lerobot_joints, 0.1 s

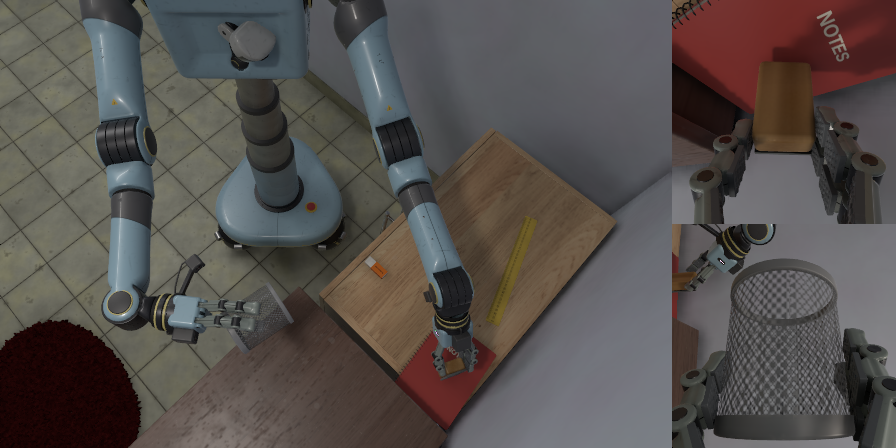R joints 68 -9 25 86 -76 2, 691 87 331, 11 99 -1, 0 0 100, 80. L joints 56 18 38 8 -60 4, 739 473 94, 53 17 -83, -31 95 -1, 44. Torso joints 458. Camera 845 210 1139, -38 1 -92, 0 100 1
{"right_j1.pos": 68.4, "right_j2.pos": -8.9, "right_j3.pos": 25.0, "right_j4.pos": 85.7, "right_j5.pos": -75.8, "right_j6.pos": 2.1, "right_grip.pos": 77, "left_j1.pos": 56.2, "left_j2.pos": 18.4, "left_j3.pos": 37.9, "left_j4.pos": 8.5, "left_j5.pos": -59.8, "left_j6.pos": 4.4, "left_grip.pos": 42, "t1.pos": 458.4}

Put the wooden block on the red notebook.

{"right_j1.pos": 68.3, "right_j2.pos": -8.9, "right_j3.pos": 25.2, "right_j4.pos": 85.7, "right_j5.pos": -75.8, "right_j6.pos": 2.1, "right_grip.pos": 54, "left_j1.pos": 56.2, "left_j2.pos": 18.3, "left_j3.pos": 37.7, "left_j4.pos": 8.5, "left_j5.pos": -59.6, "left_j6.pos": 4.3, "left_grip.pos": 31, "t1.pos": 458.5}
